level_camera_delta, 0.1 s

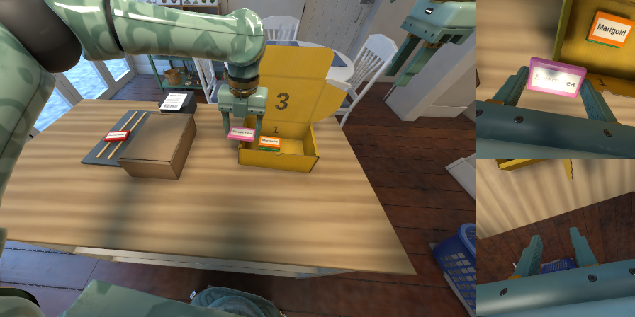R 359 158 372, 1 100 0, 16 0 99, 40. L 11 299 345, 0 100 -1, 98 -1 -18, 74. Base. Camera 420, 0 77 63, 100 0 0

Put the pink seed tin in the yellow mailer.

R500500500 L565509499501500499494 B500500500
